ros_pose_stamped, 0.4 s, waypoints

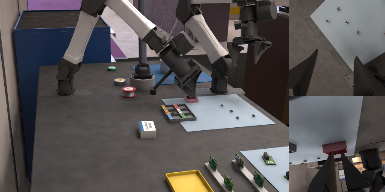R 173 168 18, -7 69 -72, -100 -10 -1, 15. L 216 338 159, 35 0 -93, -63 -74 -24, 75. Camera 1500 -99 502, -94 7 -34, 7 100 1
right_pose: {position: {x: 0.1733, y: 0.1682, z: 0.0179}, orientation: {x: -0.688, y: 0.621, z: 0.277, w: 0.254}}
right_gripper: {position: 0.0149}
left_pose: {position: {x: 0.2158, y: 0.3382, z: 0.1588}, orientation: {x: -0.917, y: 0.356, z: -0.169, w: 0.064}}
left_gripper: {position: 0.0750}

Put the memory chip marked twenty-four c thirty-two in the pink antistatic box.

right_pose: {position: {x: 0.1719, y: 0.1643, z: 0.0241}, orientation: {x: -0.690, y: 0.625, z: 0.272, w: 0.244}}
left_pose: {position: {x: 0.2158, y: 0.3383, z: 0.1588}, orientation: {x: -0.917, y: 0.356, z: -0.169, w: 0.064}}
